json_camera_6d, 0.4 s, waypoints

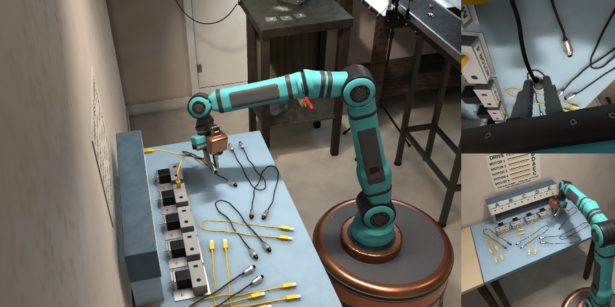R -64 42 1927, 20 95 25, 87 -29 41, 16. Base. Camera 1283, -4 -81 -59
{"arm": {"position": [-0.064, 0.042, 1.927], "rotation": [-0.462, -0.136, 0.876, 0.865, -0.286, 0.412], "gripper": 0.016}, "base": [0.000, 0.000, 0.000]}

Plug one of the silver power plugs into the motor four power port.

{"arm": {"position": [-0.110, 0.028, 1.872], "rotation": [-0.540, -0.596, 0.594, 0.835, -0.291, 0.467], "gripper": 0.000}, "base": [0.000, 0.000, 0.000]}
